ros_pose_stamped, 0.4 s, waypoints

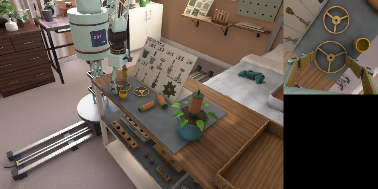R 518 -76 25, -1 0 -100, 50 -86 0, 138. Camera 1377 -596 698, -62 51 -60, 62 78 2
pose: {position: {x: 0.5183, y: -0.0761, z: 0.0249}, orientation: {x: -0.965, y: -0.261, z: 0.003, w: 0.000}}
gripper: {position: 0.1382}

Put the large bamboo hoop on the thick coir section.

pose: {position: {x: 0.5480, y: -0.0725, z: 0.1242}, orientation: {x: -0.948, y: -0.317, z: 0.000, w: 0.001}}
gripper: {position: 0.1312}
